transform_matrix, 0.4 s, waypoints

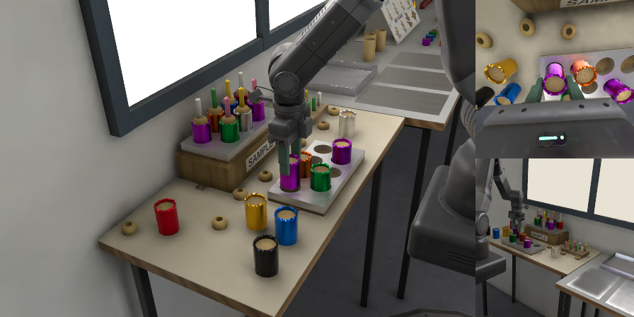R 440 92 88, 0 0 -100, 0 -100 0, 45. Base. Camera 60 863 607, 48 -72 -50, -85 -52 -7
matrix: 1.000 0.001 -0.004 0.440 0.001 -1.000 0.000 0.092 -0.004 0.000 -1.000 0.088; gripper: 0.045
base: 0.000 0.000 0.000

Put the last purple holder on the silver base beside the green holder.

matrix: 1.000 0.001 -0.004 0.440 0.001 -1.000 0.001 0.092 -0.004 -0.001 -1.000 0.070; gripper: 0.040
